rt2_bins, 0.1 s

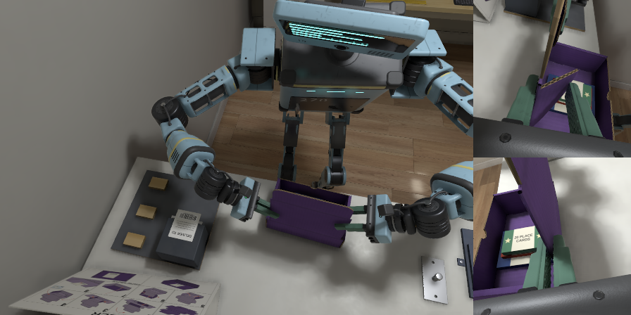R 545 -168 949, 13 86 -50, 99 -16 0, 5. L 569 6 992, -13 -85 -50, -99 15 0, 33. Base. Camera 924 -173 1812, -54 -12 -83, -11 99 -7

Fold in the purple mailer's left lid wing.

0 128 128 128 128 128 128 255 128 128 128 128 128 128 254 128 128 128
